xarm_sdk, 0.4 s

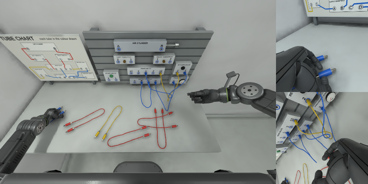R 427 -240 219, 2 100 -9, 55 -9 -83, 15, tips 14 21 90, 14 59 92, 5 37 62, -8 34 55, -18 33 50. L 436 488 2, 41 -34 -85, -65 -76 0, 9, tips 14 -24 90, 15 -55 92, 5 -36 62, -9 -34 55, -18 -33 50. Base. Head 0 52. Camera 127 0 613, 62 0 -78, 0 -100 0
right.set_servo_cartesian([426.9, -239.6, 218.6, -96.0, -33.0, 2.1])
right.set_gripper_position(154)
right.move_thumb(14.0, 20.5, 90.4)
right.move_index(14.3, 58.6, 91.7)
right.move_middle(5.5, 36.8, 61.9)
right.move_ring(-8.4, 34.1, 55.4)
right.move_little(-17.6, 32.6, 49.8)
left.set_servo_cartesian([436.5, 487.6, 2.1, -179.9, -32.1, -40.3])
left.set_gripper_position(95)
left.move_thumb(14.1, -23.9, 90.2)
left.move_index(14.6, -54.8, 91.7)
left.move_middle(5.3, -36.2, 62.2)
left.move_ring(-8.5, -33.6, 55.2)
left.move_little(-18.1, -32.8, 50.1)
base.move(0.0, 0.0, 0.0)
head.move(-0.1, 51.6)

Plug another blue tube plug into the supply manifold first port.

right.set_servo_cartesian([427.0, -239.6, 218.6, -96.0, -33.0, 2.1])
right.move_index(13.5, 59.3, 91.9)
right.move_middle(5.5, 36.5, 61.7)
right.move_ring(-8.4, 34.2, 55.4)
right.move_little(-17.4, 32.5, 49.8)
left.set_servo_cartesian([436.3, 487.0, -1.1, -179.8, -32.1, -40.3])
left.move_thumb(14.4, -23.0, 90.3)
left.move_index(14.4, -55.0, 91.2)
left.move_middle(5.3, -36.3, 62.6)
left.move_ring(-8.6, -33.6, 55.3)
left.move_little(-17.9, -32.8, 50.1)
base.move(0.1, 0.0, 0.0)
head.move(-0.1, 51.4)
